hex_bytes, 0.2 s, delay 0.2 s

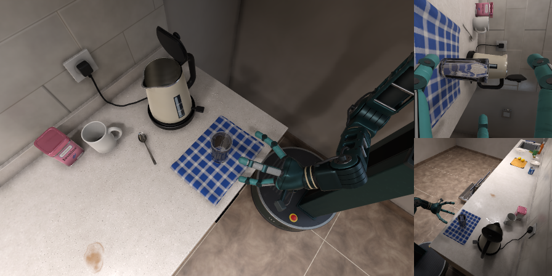R 124 595 220, -89 14 44, 11 -86 50, 148, tips 0 -83 153, 73 42 152, -74 42 152. Camera 723, 0 90 43, 100 0 0

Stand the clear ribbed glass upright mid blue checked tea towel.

81180A7D9800800800000800800800800800800800800800
